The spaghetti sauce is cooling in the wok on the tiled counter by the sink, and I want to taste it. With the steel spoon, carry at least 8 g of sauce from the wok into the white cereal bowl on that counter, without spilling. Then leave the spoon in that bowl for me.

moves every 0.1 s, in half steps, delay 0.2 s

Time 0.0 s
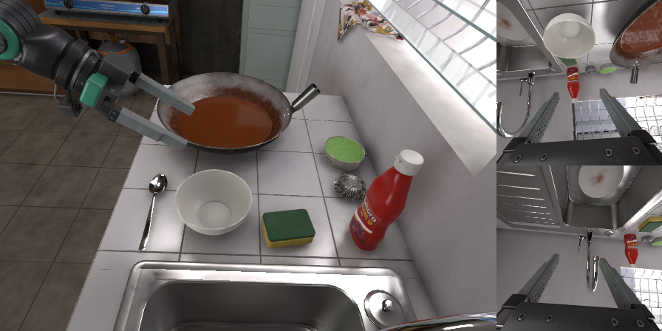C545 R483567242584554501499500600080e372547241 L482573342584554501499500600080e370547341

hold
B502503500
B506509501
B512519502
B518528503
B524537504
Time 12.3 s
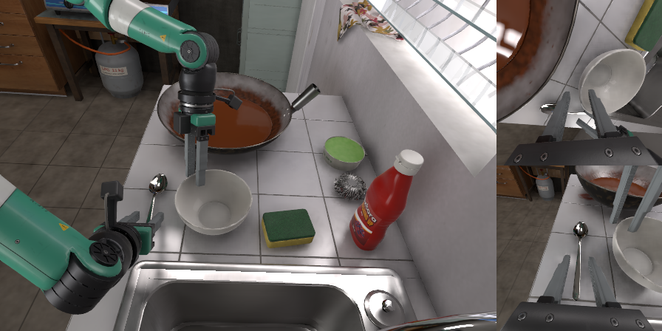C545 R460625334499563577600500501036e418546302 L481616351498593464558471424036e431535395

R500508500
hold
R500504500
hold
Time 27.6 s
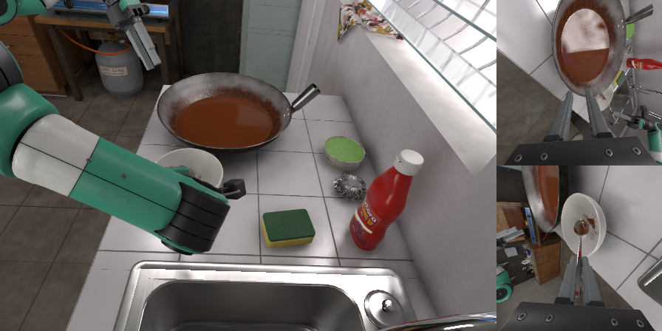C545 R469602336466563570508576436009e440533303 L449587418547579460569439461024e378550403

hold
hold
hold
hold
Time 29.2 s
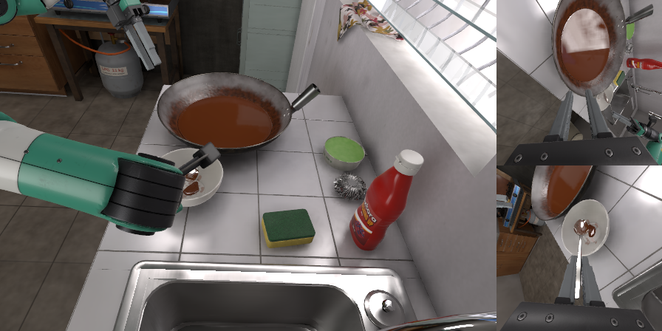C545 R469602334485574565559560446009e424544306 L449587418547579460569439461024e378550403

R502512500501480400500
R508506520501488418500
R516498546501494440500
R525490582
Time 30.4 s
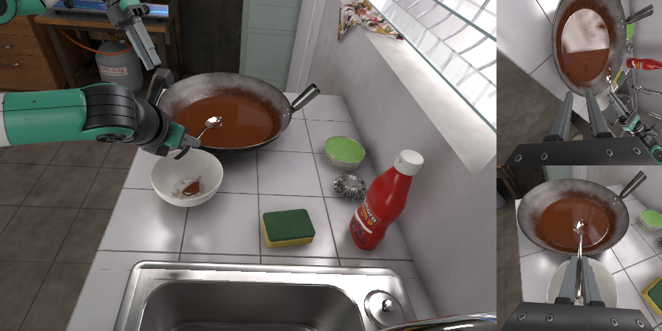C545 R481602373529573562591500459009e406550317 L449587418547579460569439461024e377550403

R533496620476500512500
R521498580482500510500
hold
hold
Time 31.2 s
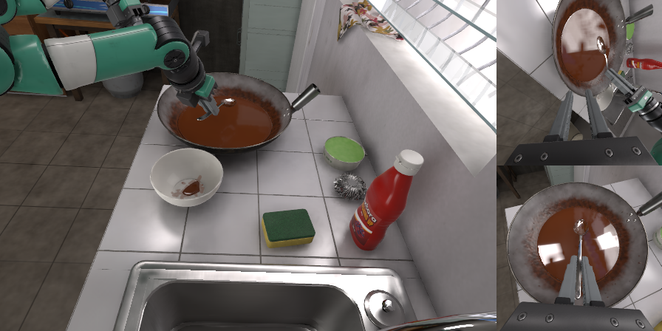C545 R486601396523583551591500459009e422543331 L449587418547579460569439461024e378550403

R508562516510502496500
R510588520510502494500
R508592516510500494500
R504574508
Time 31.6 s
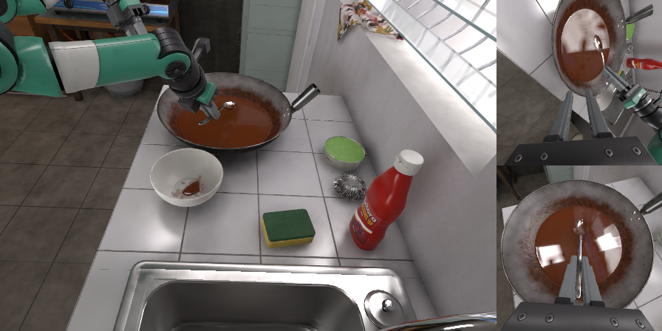C545 R487609398524580554591500459009e424542332 L449587418547579460569439461024e377550403

R502548500506502496500
hold
R502504498504502498500
R502468500512500494500
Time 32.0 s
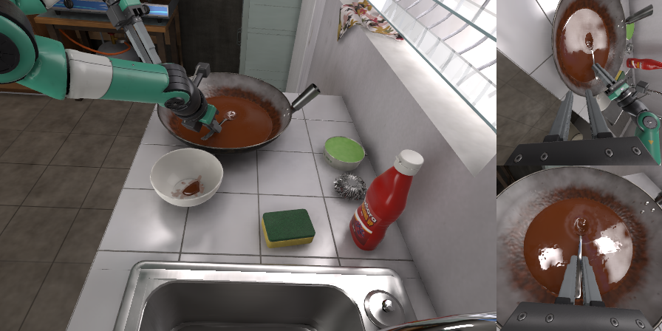C545 R488618399526578557591500458009e427539335 L449587418547579460569439461024e377550403

R502432502522500490500
R498418500528500486500
R498422500528500486500
R498444500524498488500
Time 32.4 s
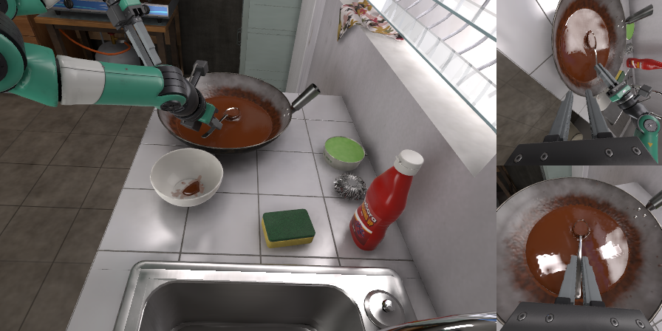C545 R488613399529573562591500458009e425541332 L449587418547579460569439461024e378550403

R500464502518498492500
hold
hold
hold
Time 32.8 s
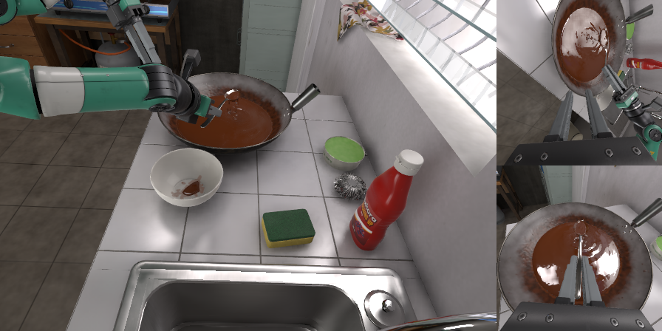C545 R488604399532563571591500458009e418545326 L449587418547579460569439461024e378550403

hold
hold
hold
hold
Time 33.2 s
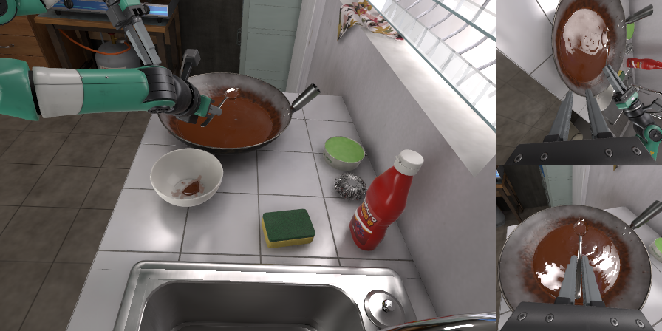C545 R488603399533562571591500458009e418545326 L449587418547579460569439461024e378550403

hold
hold
hold
R500500498
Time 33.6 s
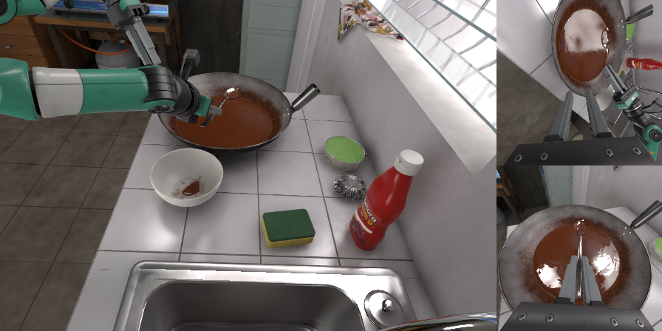C545 R488603399533562571591500458009e418545326 L449587418547579460569439461024e378550403

R498500496
R492500480
R486500458
R477500420
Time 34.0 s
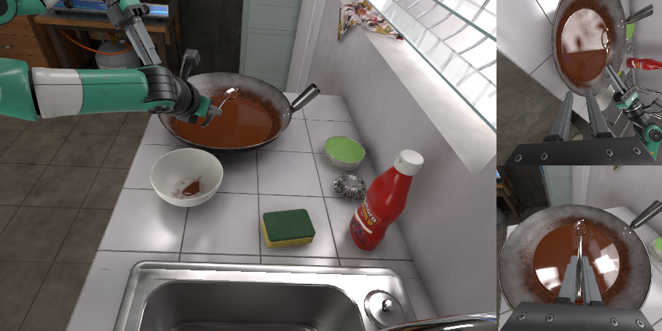C545 R488603398532562571591500459009e417546326 L449587418547579460569439461024e378550403

R467500386
R457500360498500502500
R454498344496500502500
R450498337494500502500
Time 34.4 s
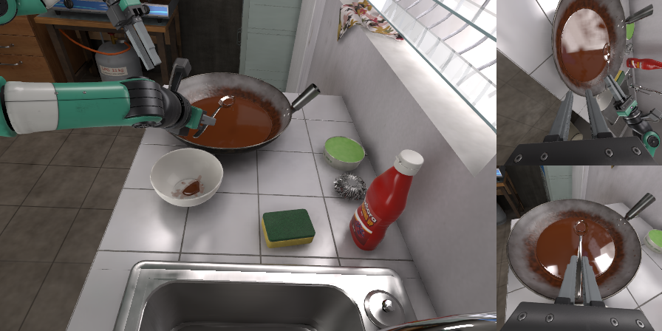C545 R484603386533562571591500458009e412548321 L449587418547579460569439461024e378550403

R450498333494500502500
R448498333492500504500
R450500337492500504500
R453504354492500504500
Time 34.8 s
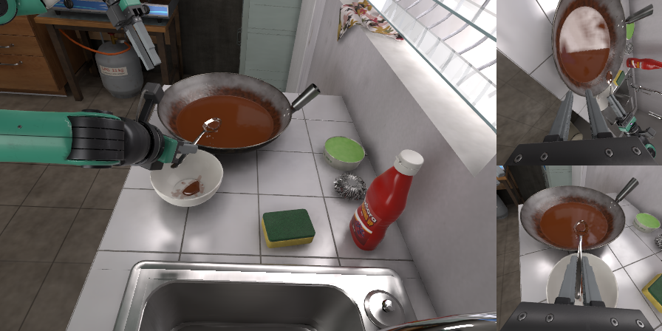C545 R476603357532565569591500458009e397551313 L448587418547579460569439461024e378550403

R461510376
R473516412498500502500
R483520444502500500500
R490516472502500506500
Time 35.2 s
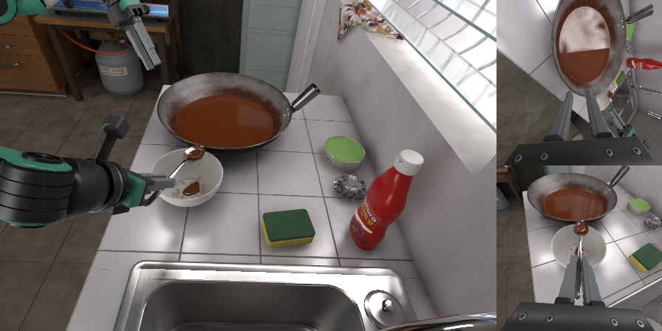C545 R470603337531567568591500458009e394551312 L449587418547579460569439461024e378550403

R496508488502502516500
R498500496500504540500
R500494500499508562500
R500492504499512580500
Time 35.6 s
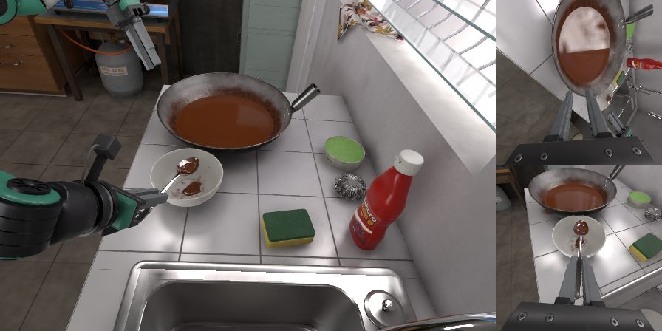C545 R468606332526568568590507458009e397551311 L448587418547579460569439461024e378550403

R502490506499518590500
R500488508499524592500
R502486508499528594500
R502486510497532592500
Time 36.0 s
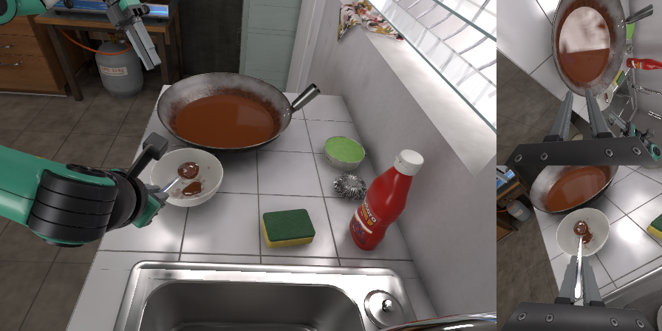C545 R468605333503574567578541452009e408549308 L449587418547579460569439461024e377550403

R504488512497536590500
R504488514495538582500
R504490514495536572500
R504494510495528552500
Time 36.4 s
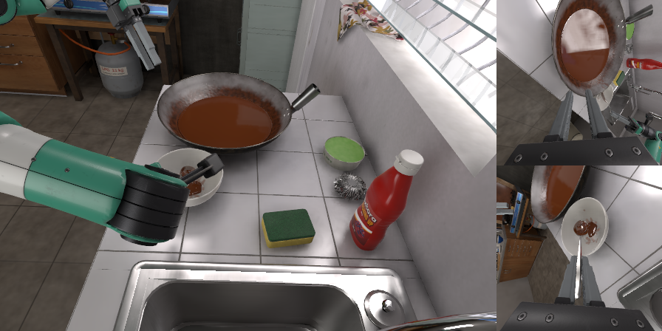C545 R469603335478570568539570441009e426543305 L449587418547579460569439461024e377550403

R502496506498518532500
R502498502
hold
hold
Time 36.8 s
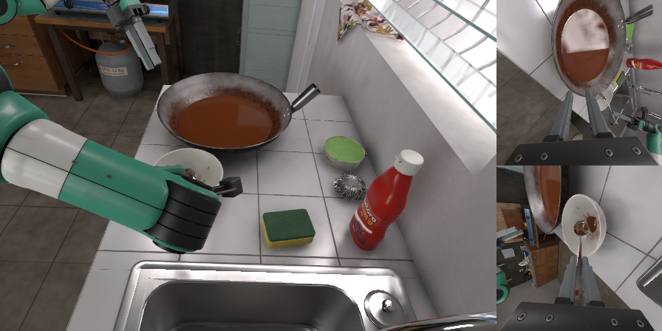C545 R469602336469564570509576436009e436537303 L449587418547579460569439461024e377550403

hold
hold
hold
hold
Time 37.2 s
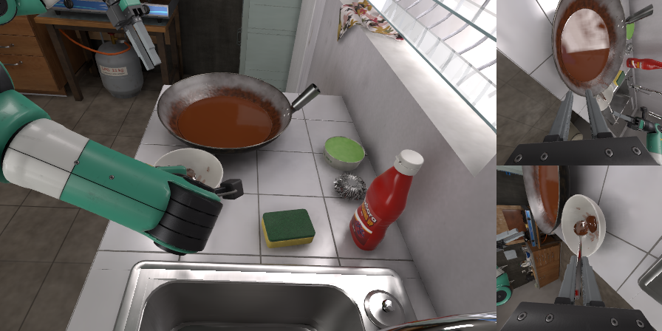C545 R469602336469563571508576435009e437536303 L449587418547579460569439461024e378550403

hold
hold
hold
hold
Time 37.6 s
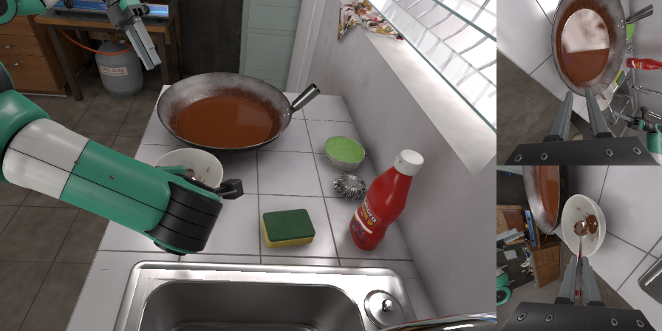C545 R469602336469563571508576435009e437536303 L449587418547579460569439461024e378550403

hold
R498494498500494492500
R498490496502488480500
R496492492502476456500
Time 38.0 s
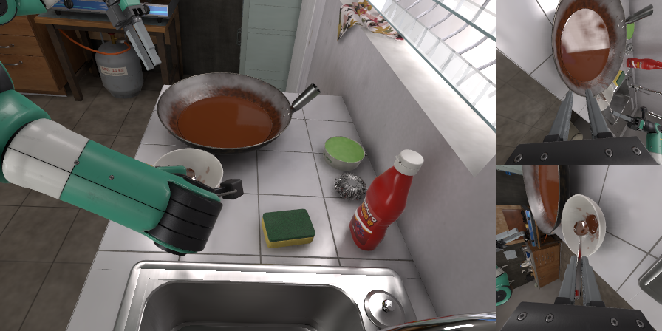C545 R469602336469563571508576435009e437536303 L449587418547579460569439461024e378550403

R494498488505466434500
R494504486505460416500
R494508486505458406500
R496510488503462400500
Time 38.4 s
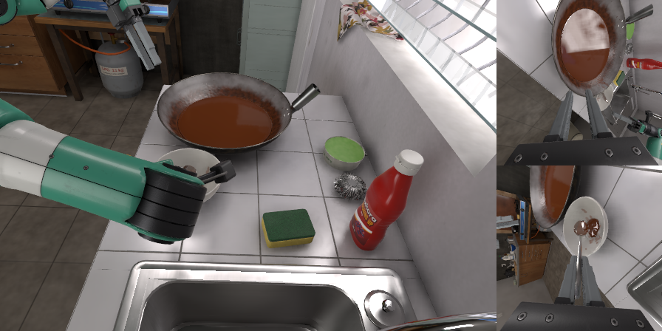C545 R469601335476570568535571439009e430541304 L449587418547579460569439461024e378550403

R498512490501468396500
R498514494501476396500
R502512500501482400500
R508506520501488418500
